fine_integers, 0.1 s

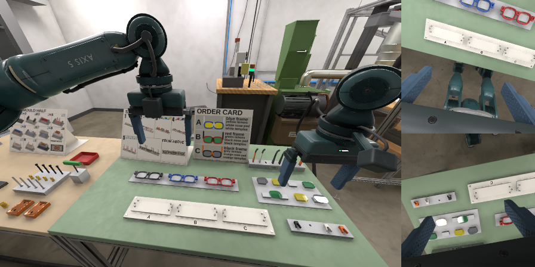R 350 -231 294, 0 0 -100, 0 100 0, 110. L 403 116 361, 0 0 -100, 0 -100 0, 110. Base. Head 4 30. Camera 123 5 544, 86 6 -50, 7 -100 0
35008,-23100,29386,16,-31371,-35,11000,40284,11561,36067,-31415,-29,24,11000,0,0,0,692,5229

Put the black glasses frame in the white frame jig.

34750,-22968,29532,17,-31412,-18,11000,40015,11698,36179,-31420,-27,-14,11000,2049,-1192,440,693,5225
